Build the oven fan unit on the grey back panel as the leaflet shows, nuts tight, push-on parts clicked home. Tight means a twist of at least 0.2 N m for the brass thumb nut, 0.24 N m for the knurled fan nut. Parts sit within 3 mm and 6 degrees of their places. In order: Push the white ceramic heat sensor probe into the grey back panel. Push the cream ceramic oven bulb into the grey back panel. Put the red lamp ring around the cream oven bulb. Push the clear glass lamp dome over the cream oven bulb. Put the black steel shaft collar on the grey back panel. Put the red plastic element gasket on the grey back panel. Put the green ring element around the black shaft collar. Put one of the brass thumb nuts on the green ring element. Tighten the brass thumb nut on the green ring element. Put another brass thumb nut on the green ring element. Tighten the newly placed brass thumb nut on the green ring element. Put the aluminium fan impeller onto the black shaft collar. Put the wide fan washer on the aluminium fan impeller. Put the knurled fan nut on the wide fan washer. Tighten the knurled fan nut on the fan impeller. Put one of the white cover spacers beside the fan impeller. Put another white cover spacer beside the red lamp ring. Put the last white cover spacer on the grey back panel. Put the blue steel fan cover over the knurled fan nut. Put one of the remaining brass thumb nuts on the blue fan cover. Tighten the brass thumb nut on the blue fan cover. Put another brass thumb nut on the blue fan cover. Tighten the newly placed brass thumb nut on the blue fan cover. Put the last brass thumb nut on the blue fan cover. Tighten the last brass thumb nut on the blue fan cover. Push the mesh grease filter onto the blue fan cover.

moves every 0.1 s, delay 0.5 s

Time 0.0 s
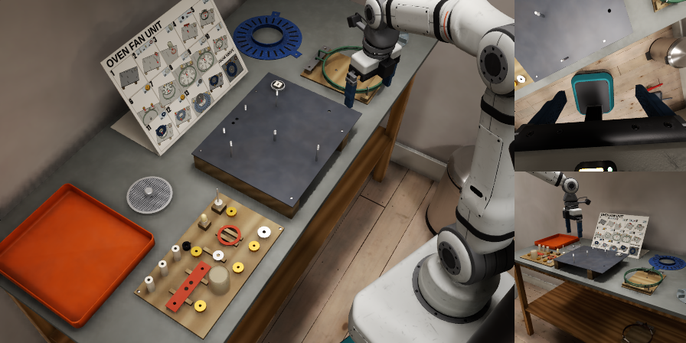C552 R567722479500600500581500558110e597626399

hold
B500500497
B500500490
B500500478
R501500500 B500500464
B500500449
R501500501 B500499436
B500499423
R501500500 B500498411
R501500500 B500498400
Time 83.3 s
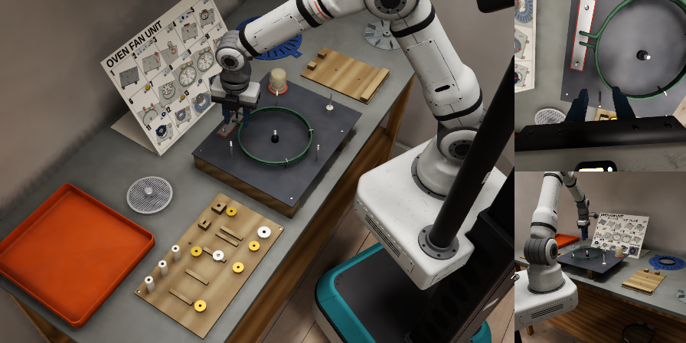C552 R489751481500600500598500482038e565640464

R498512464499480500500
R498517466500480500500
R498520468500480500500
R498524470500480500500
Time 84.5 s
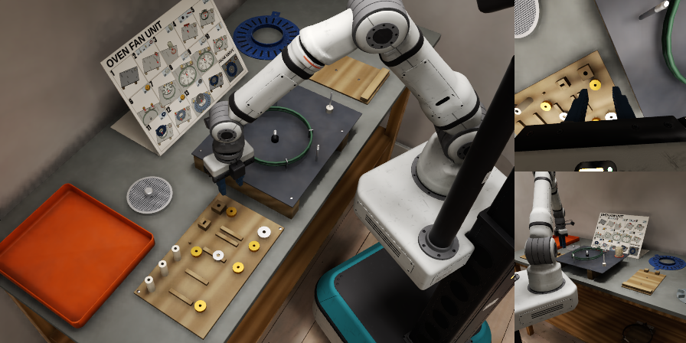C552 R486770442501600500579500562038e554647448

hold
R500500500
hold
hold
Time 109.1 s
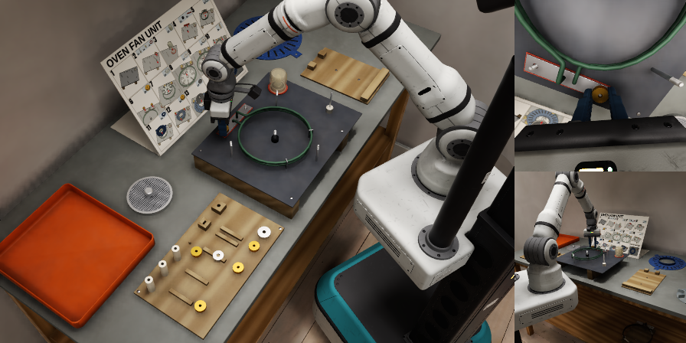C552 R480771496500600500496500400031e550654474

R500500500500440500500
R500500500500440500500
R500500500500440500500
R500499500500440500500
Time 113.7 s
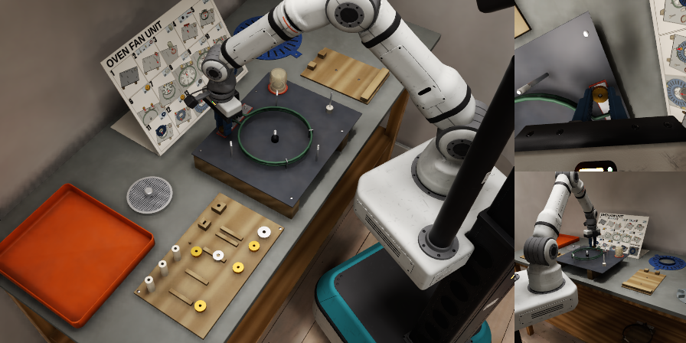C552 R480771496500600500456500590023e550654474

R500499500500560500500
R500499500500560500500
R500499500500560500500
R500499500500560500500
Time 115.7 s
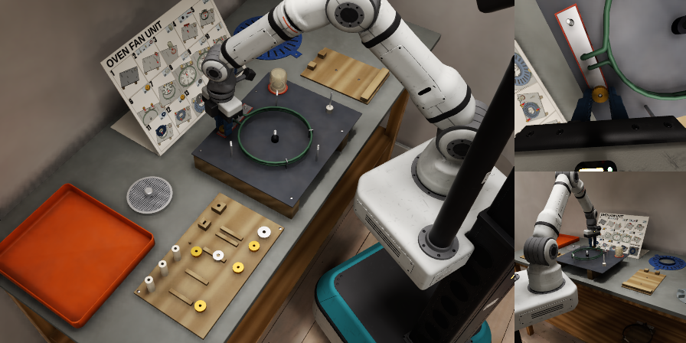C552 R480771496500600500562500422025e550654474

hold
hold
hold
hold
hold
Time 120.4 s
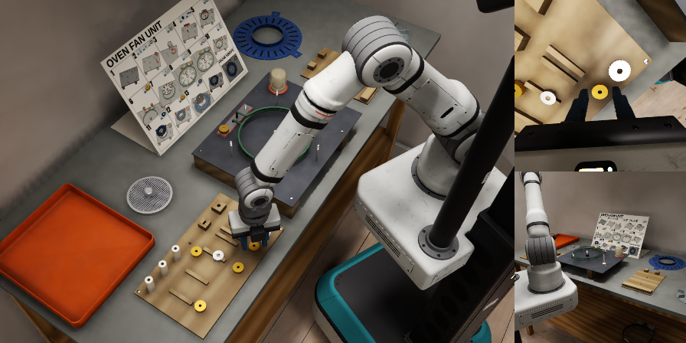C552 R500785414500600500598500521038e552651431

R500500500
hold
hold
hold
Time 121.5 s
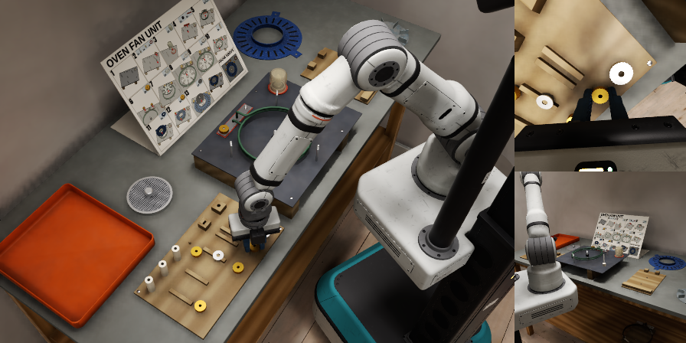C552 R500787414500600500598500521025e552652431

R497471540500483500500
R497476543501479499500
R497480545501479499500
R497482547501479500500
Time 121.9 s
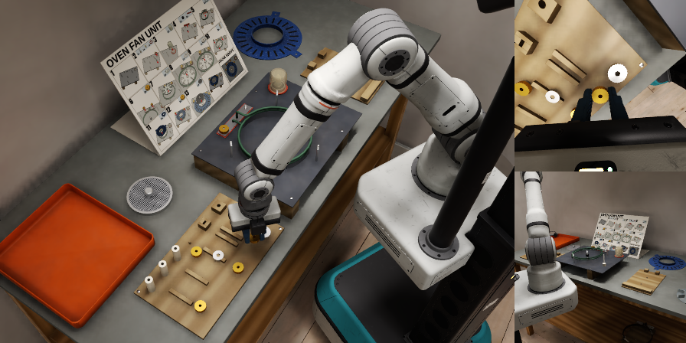C552 R500776419500600500597500525025e558645435

R496485547500479500500
R497487547500479500500
R497488548500479500500
R497489549501479500500
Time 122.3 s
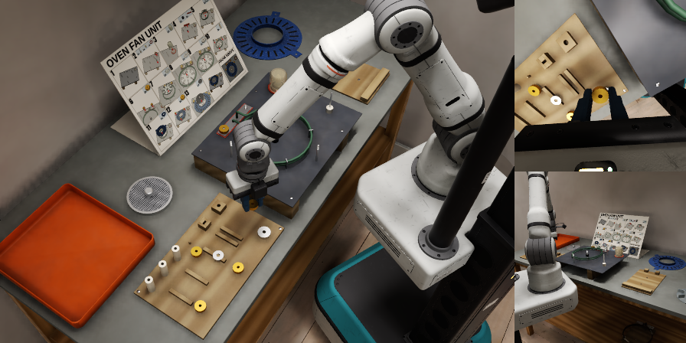C552 R499765436500600500587500549025e564640445

R497491549501479500500
R496493549501479500500
R496494549500480500500
R496495549500480500500
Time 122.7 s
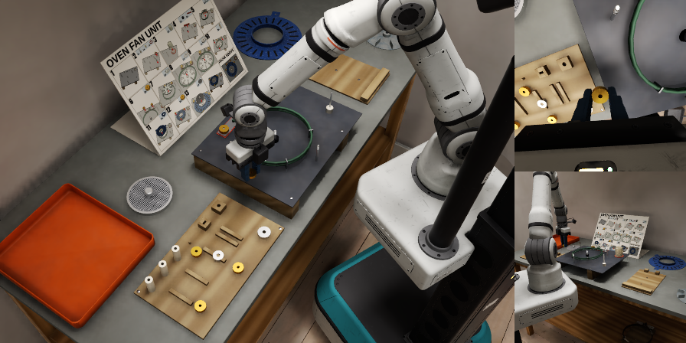C552 R498760455500600499569501572025e567638454

R497496549501479500500
R497498549501479500500
R497499550501479500500
R496502550500479500500
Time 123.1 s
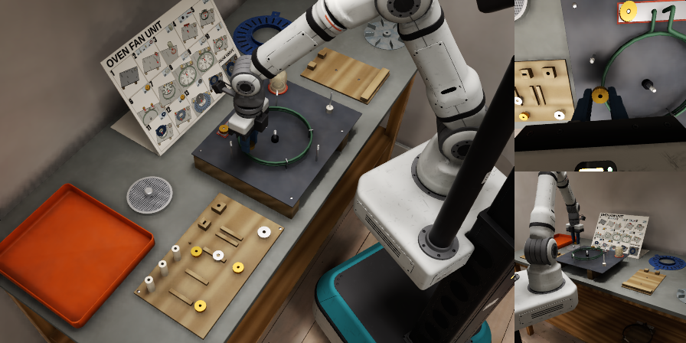C552 R497757475500600499546500589025e567638462

R496504549500479500500
R497507544500481500500
R498509538501484500500
R498510528501489500500
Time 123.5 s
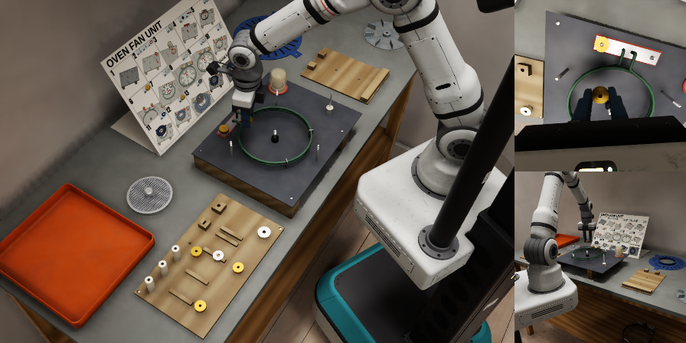C552 R496756497500600500515500599025e566640470

R498509520501494500500
R499506510
R500502504500499501500
hold
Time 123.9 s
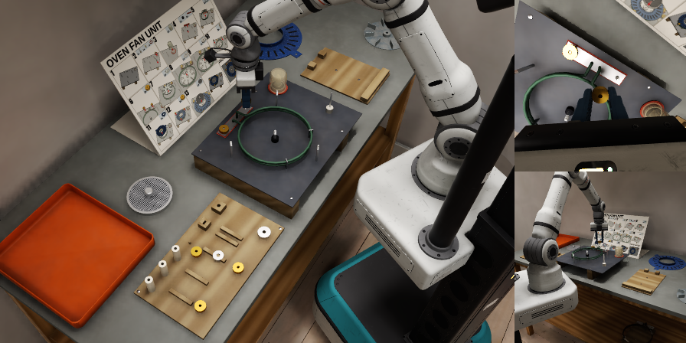C552 R496758512501600499492501600025e563645480

hold
hold
R500507499
R500513499
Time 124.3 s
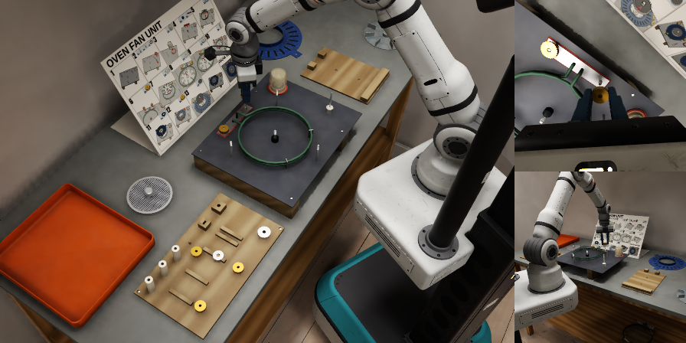C552 R495761518500600500487500599025e562647483

R500517499
R500514500
R500510500
R500506500
R500504500
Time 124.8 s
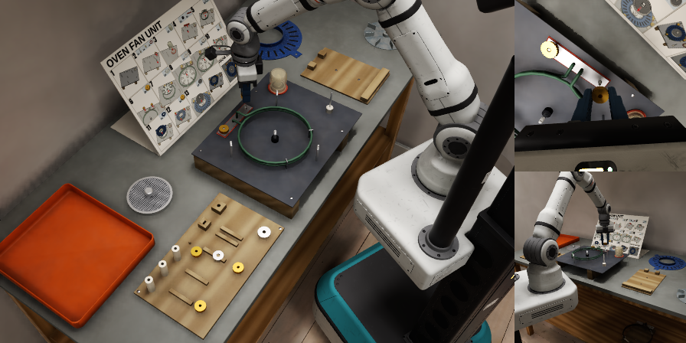C552 R495763518500600500487500599025e561648483

R500504500
R500505500
R500505500
R500504500
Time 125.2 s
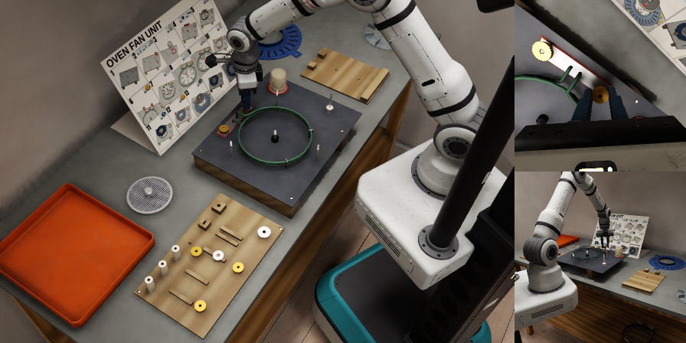C552 R495768518500600500487500599025e559650484

R500503500
hold
R501501500
hold
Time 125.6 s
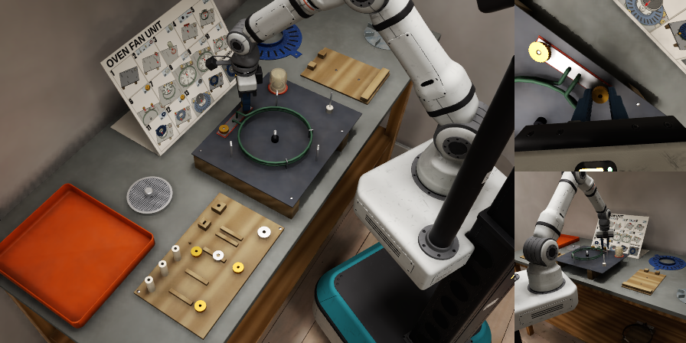C552 R495770518500600500487500599025e558651485

hold
R501501500500522500500
R501501500500544500500
R501501500500556500500
R501501500500557500500
R501501500500558500500
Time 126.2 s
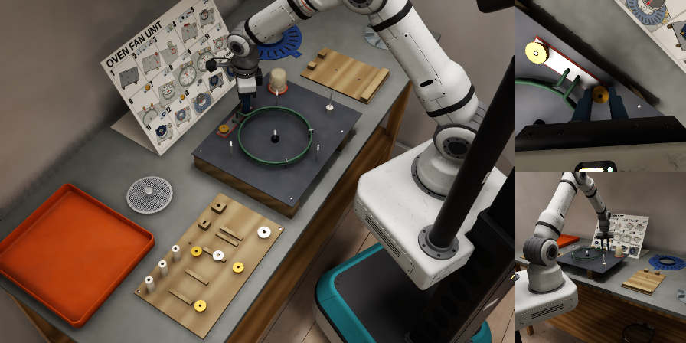C552 R495771518500600500487500599025e558651485

R501501500500558500500
R501501500500558500500
R501501500500558500500
R501501500500558500500
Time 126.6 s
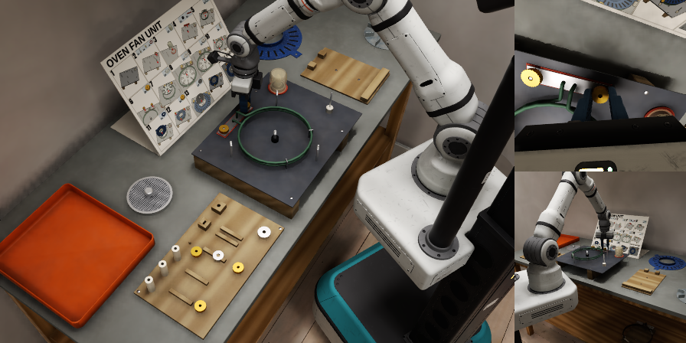C552 R495771518500600500542500591025e558651485

R501501500500558500500
R501501500500558500500
R500501500500558500500
R500501500500558500500
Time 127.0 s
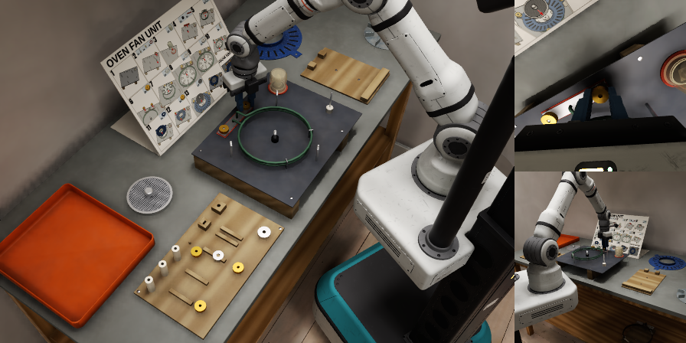C552 R495771518500600500594500534025e558651485

R500501500500558500500
R500501500500557500500
R500501500500557500500
R500501500500558500500
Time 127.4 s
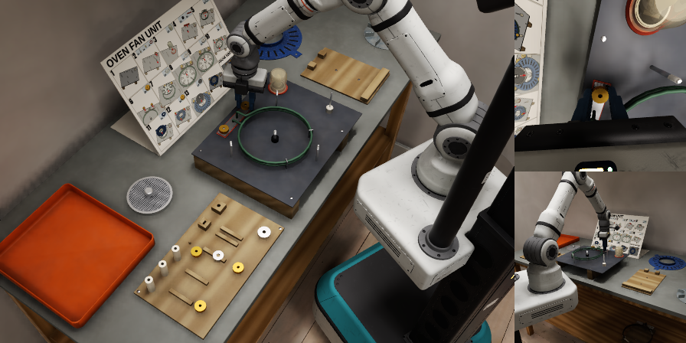C552 R495771518500600500586500449025e558651485

R500501500500554500500
R500501500500536500500
hold
hold
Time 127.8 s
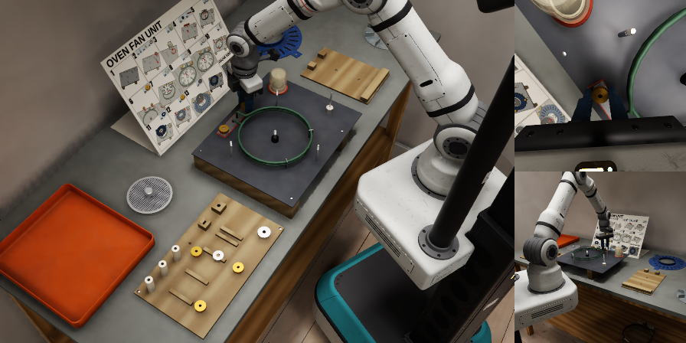C552 R495771518500600500534500406025e557651485

hold
R500501500500500500510
R500501500500496500506
R500501500500476500500
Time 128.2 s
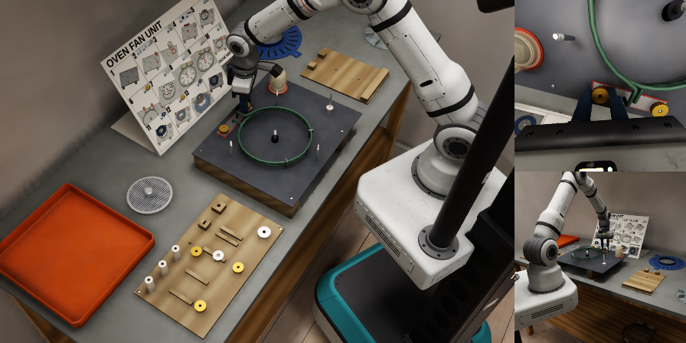C552 R495771518500600500474500403025e557651485

R500501500500455500500
R500500500500442500500
R500499500500440500500
R500499500500440500500
R500499500500440500500
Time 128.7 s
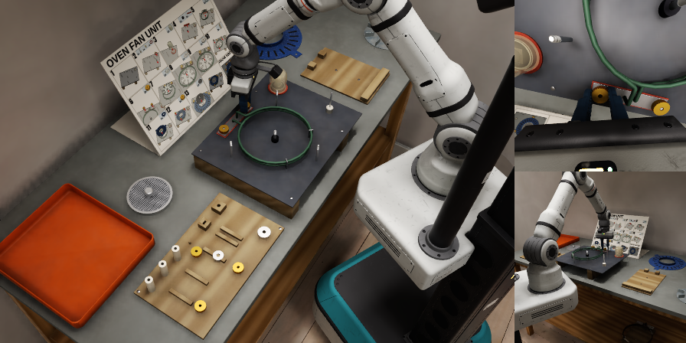C552 R495771518500600500484500401031e557651485

R501500500499439500500
R501500500499439500500
R500500500500440500500
R500500500500440500500
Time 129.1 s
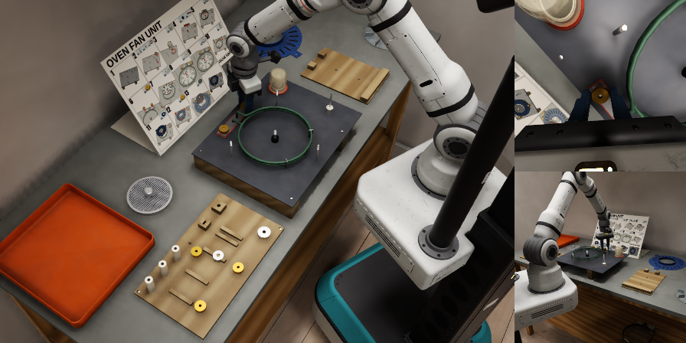C552 R495771518500600500561500421031e557651485

R500500499500440500500
R500500500500439500500
R500499500500439500500
R500499500500440500500
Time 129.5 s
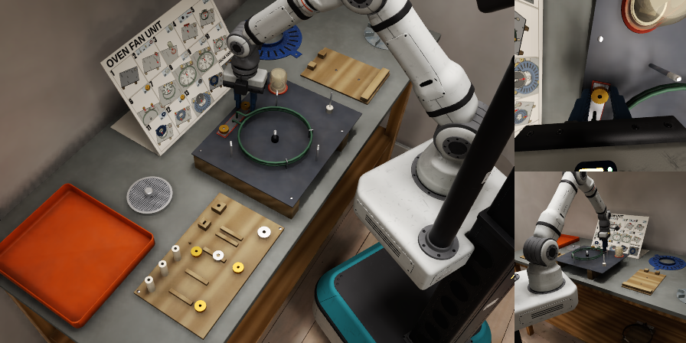C552 R495771518500600500600500492031e558651485

R500500500500440500500
R500500500500440500500
R500500500500439500500
R500500500500440500500
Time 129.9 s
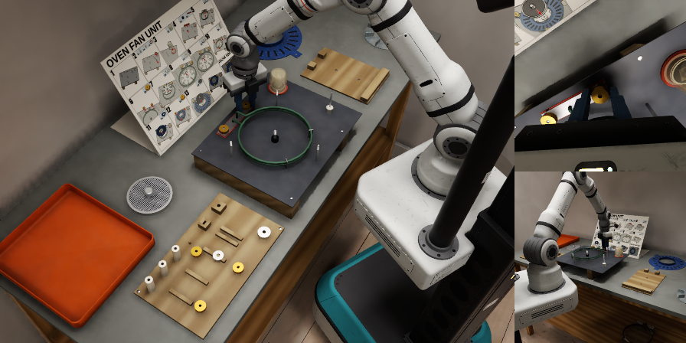C552 R495771518500600500565500576031e557651485

R500500500500440500500
R500500500500440500500
R500500500500439500500
R501500500500439500500
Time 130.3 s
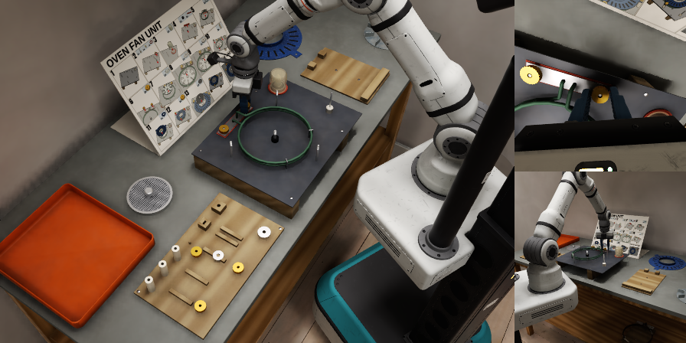C552 R495771518500600500498500600031e557651485

R501500500500440500500
R500499500500440500500
R500499500500440500500
R500500500500439500500
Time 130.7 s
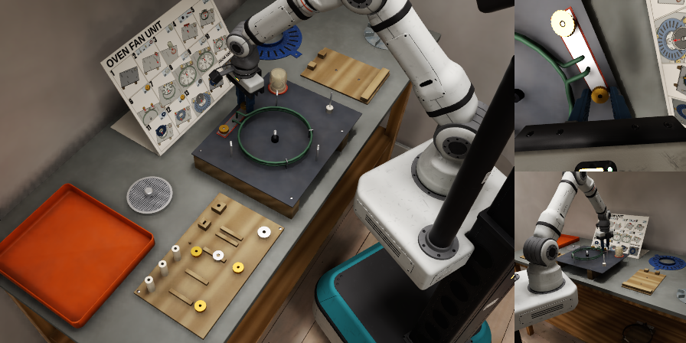C552 R495771518500600500425500566031e557651485

R500500500500439500500
R500500500500443501500
R500500499500463501500
R501500500500485500500
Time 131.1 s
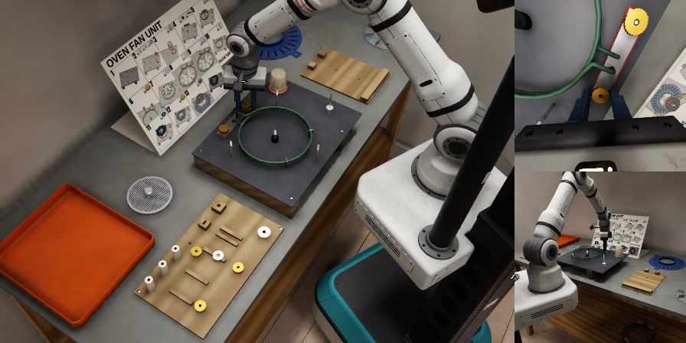C552 R495771518500600500401500489031e557651485

R500499500
hold
hold
R500500500500501500469
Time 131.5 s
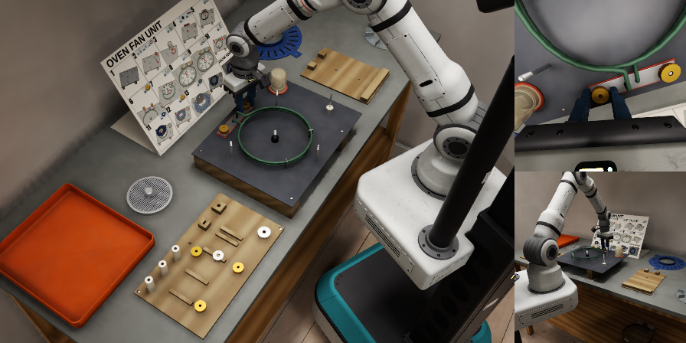C552 R495771518500600500433500426031e558651485

R500500500500505500500
R500500500500524500500
R500500500500545500500
R501500500500557500500
R501500500500560500500
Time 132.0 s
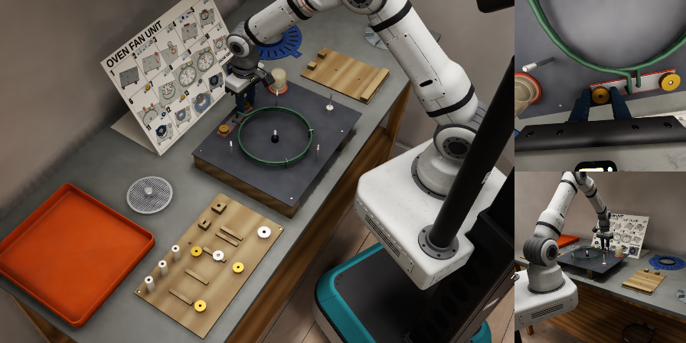C552 R495771518500600500435500424031e557651485

R501500500500560500500
R501500500500561500500
R500500500500561500500
R500500500500561500500
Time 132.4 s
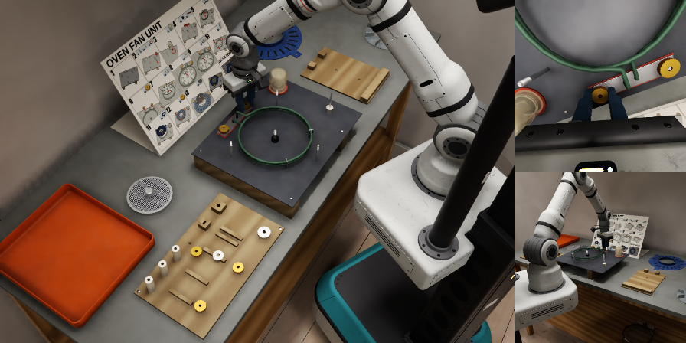C552 R495771518500600500406500466023e557651485

R500500500500560500500
R500500500500560500500
R500500500500560500500
R500500500500561500500
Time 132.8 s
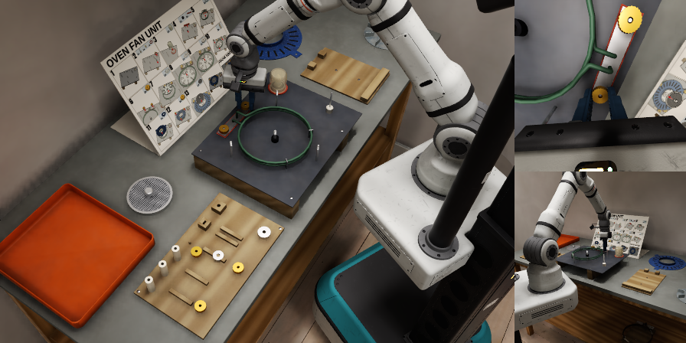C552 R495771518500600500407500537023e557651485

R500499500500561500500
R500499500500560500500
R500499500500560500500
R500499500500560500500
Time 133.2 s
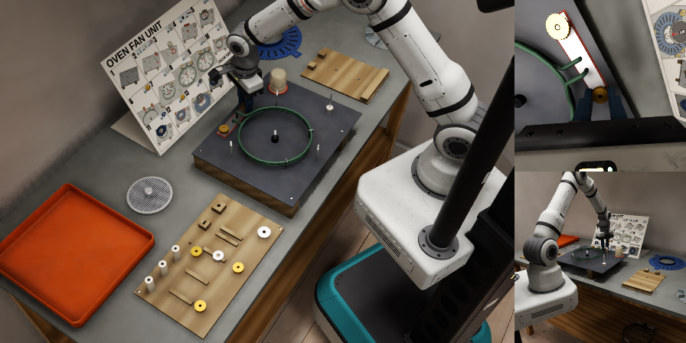C552 R495771518500600500465500594023e557651485

R500499500500561500500
R500499500500561500500
R500499500500560500500
R501499500500560500500
